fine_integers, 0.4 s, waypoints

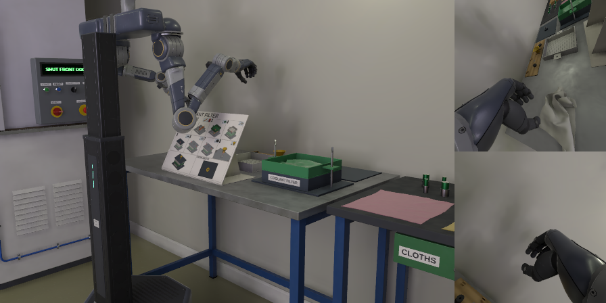R 485 -258 1271, 68 18 -71, 68 18 71, 21, tips 15 29 124, 21 65 126, 4 65 126, -13 65 121, -27 68 109. L 452 192 1075, 4 -5 -100, -58 81 -6, 41, tips 15 -19 124, 21 -75 125, 4 -75 125, -13 -75 122, -27 -78 109. Base. Camera -930 -1643 1270, 67 72 -17, 73 -68 -1
48455,-25838,127140,15443,20134,8347,2101,1547,2890,12438,2068,6502,12568,398,6481,12559,-1288,6501,12138,-2722,6773,10895,45244,19215,107547,-9470,29701,-914,4108,1497,-1889,12432,2104,-7502,12532,412,-7490,12522,-1266,-7527,12203,-2701,-7763,10878,0,0,0

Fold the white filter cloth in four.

48448,-25836,127136,15441,20136,8343,2163,1547,2805,12461,2075,6584,12521,437,6496,12558,-1287,6507,12135,-2715,6688,10927,45758,20208,104467,-2140,31246,-728,4126,1507,-1868,12434,2102,-7509,12530,414,-7497,12518,-1264,-7533,12199,-2707,-7779,10878,-8,-15,-1
